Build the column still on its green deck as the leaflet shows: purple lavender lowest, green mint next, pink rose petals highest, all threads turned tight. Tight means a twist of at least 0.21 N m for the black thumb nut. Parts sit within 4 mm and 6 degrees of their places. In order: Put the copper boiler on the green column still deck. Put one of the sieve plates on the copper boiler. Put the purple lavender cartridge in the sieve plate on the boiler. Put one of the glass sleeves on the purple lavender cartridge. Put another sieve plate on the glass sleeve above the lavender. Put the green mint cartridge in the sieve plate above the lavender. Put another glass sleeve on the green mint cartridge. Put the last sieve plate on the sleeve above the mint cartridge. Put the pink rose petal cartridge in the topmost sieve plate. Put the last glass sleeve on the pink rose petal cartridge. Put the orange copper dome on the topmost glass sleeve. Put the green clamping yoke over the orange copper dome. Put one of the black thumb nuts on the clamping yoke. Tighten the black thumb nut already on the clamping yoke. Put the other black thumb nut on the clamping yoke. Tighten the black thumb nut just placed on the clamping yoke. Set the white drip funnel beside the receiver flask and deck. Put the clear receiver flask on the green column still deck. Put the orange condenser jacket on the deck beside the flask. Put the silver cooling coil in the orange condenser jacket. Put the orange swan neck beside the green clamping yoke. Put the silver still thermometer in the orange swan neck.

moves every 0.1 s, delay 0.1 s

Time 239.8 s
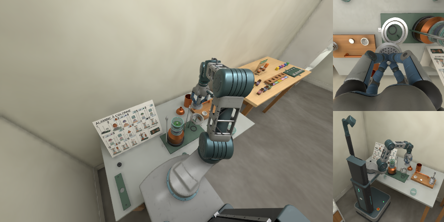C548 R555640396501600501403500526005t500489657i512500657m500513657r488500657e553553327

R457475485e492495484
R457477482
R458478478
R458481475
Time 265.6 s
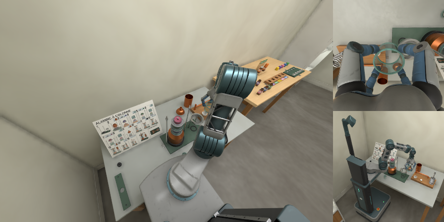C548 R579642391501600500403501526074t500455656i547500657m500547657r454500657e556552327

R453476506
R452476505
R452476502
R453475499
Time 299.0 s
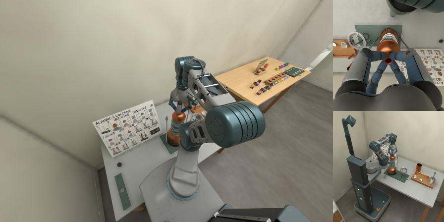C548 R520618358500600500403500525016t500482656i517500656m500517656r482500656e540555289

R501498501
R502499500
R501500500
R500501500
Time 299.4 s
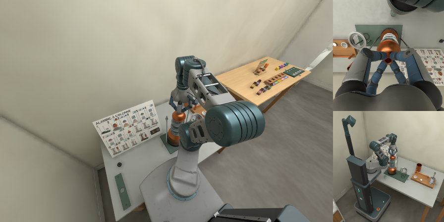C548 R520618359500600500403500525016t500482656i517500656m500517656r482500656e540555289

R499502500
hold
R501501500
R501500500
R502499499
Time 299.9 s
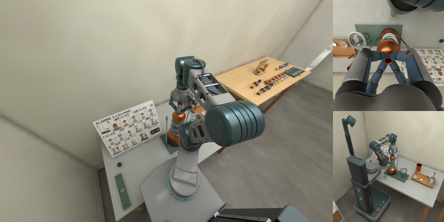C548 R520618359500600500403500525016t500482656i517500656m500517656r482500656e540555289

hold
hold
R500499499
R500499498
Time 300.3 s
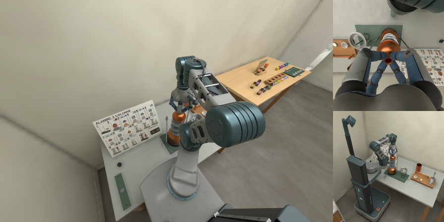C548 R521618358500600500403500525016t500482656i517500656m500517656r482500656e540555289

R500501499
hold
R500502500
hold
hold
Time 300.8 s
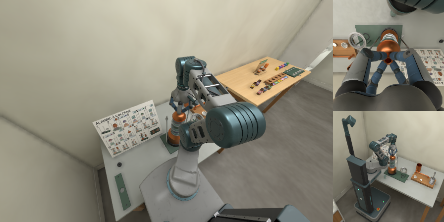C548 R521618358500600500403500525016t500482656i517500656m500517656r482500656e540555289

R500501500
R500499499
R499500498
R499499499i459499466m501462470r540499467
R499498500
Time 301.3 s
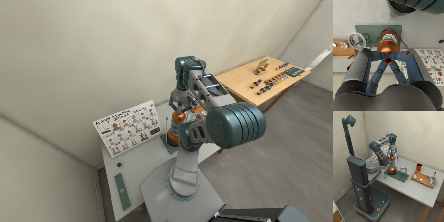C548 R520618358500600500403500525016t500482656i517500656m500517656r482500656e540555288

R499499501
R499501501
R500502500
R500502500
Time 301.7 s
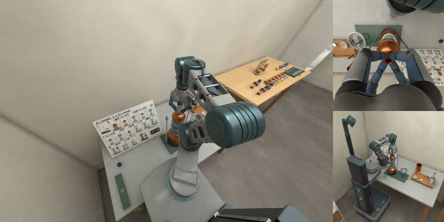C548 R520618358500600500403500525016t500482656i517500656m500517656r482500656e540555289

hold
R501502499
R500500500
R499500500
R499500501
R499499502
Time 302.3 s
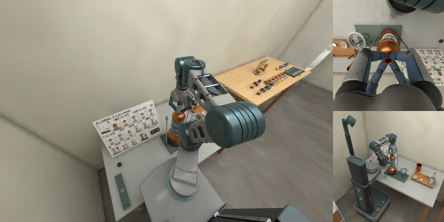C548 R520618358500600500403500525016t500482656i517500656m500517656r482500656e540555289

hold
R500500501
hold
R501501500
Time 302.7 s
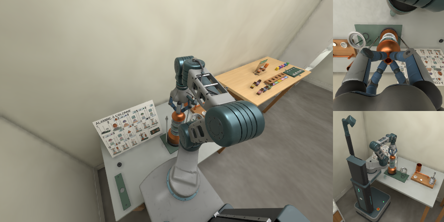C548 R519618358500600500403500525016t500482656i517500656m500517656r482500656e540555289

R500502500
hold
R501501499
R501500500
R500499501
R500499502
R501498501
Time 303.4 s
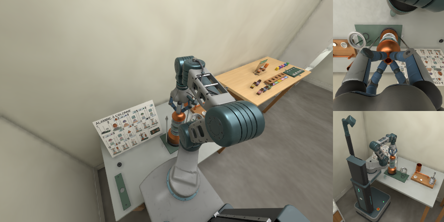C548 R520618359500600500403500525016t500482656i517500656m500517656r482500656e540555290

R502499500
R501500500
R500501500
R500502500
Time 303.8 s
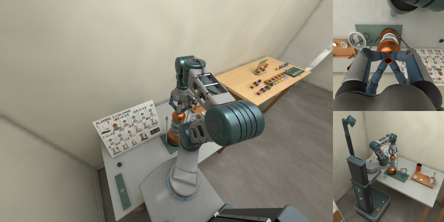C548 R520618359500600500403500525016t500482656i517500656m500517656r482500656e540555289

hold
R500502501
R500501500
R501500500
R502500501
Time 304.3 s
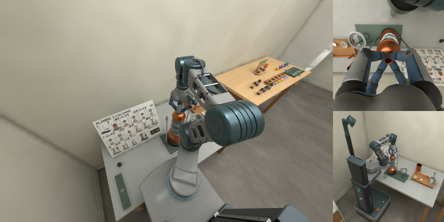C548 R520618359500600500403500525016t500482656i517500656m500517656r482500656e540555289

R501499501
R501498499
R501499499i459499465m501462470r540499467
R501501500i459499466m501462471r540499467
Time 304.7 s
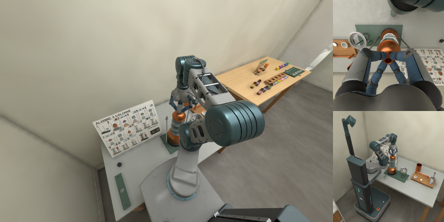C548 R521618359500600500403500525016t500482656i517500656m500517656r482500656e540555289

R500502500i459499466m501462471r540499467
R500502500i459499466m501462471r540499467
Ri459499465m501462470r540499467
Ri459499465m501462470r540499467
R501500499i459499466m501462471r540499467
R501500498i459499466m501462471r540499467
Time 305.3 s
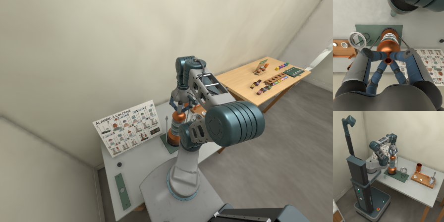C548 R521618359500600500403500525016t500482656i517500656m500517656r482500656e540555289

R501499498i459499466m501462471r540499467
Ri459499466m501462471r540499467
R500499499i459499466m501462471r540499467
R500500499i459499466m501462471r540499467
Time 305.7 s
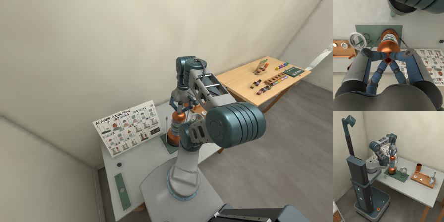C548 R521618358500600500403500525016t500482656i517500656m500517656r482500656e540555288

R500501500i459499466m501462471r540499467
R500502500i459499466m501462471r540499467
Ri459499466m501462471r540499467
R500501500i459499466m501462471r540499467
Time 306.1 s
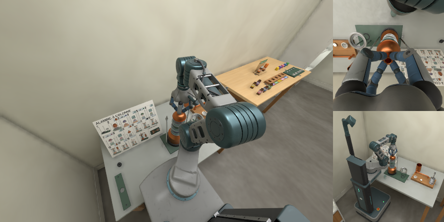C548 R521618358500600500403500525016t500482656i517500656m500517656r482500656e540555288

Ri459499466m501462471r540499467
R500499498i459499466m501462471r540498467
R500500498i459499466m501462471r540498467
R499499499i459499466m501462471r540498467
R499498499i459498466m501462471r540498467
